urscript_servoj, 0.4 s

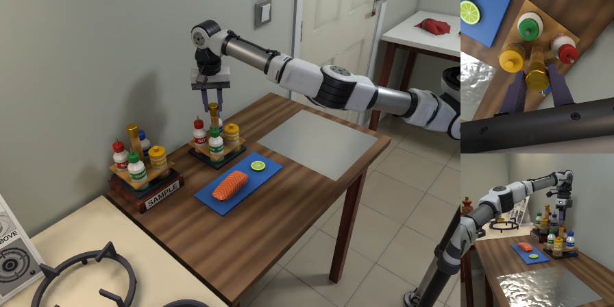R joints -46 107 90 41 -101 -103 55, 848 284 176, 0 0 -100, 78 63 0, 31. Torso joints 585. Base. Camera 207 989 735, 50 -61 -62, -79 -61 -5
servoj([-0.8053, 1.8719, 1.5700, 0.7099, -1.7672, -1.8020, 0.9664])
rq_move(184)
set_torso([0.585])
set_base([0.000, 0.000, 0.0000])

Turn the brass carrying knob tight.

servoj([-0.8086, 1.8561, 1.5329, 0.7207, -1.7290, -1.8091, 1.8091])
rq_move(205)
set_base([0.000, 0.000, -0.0005])
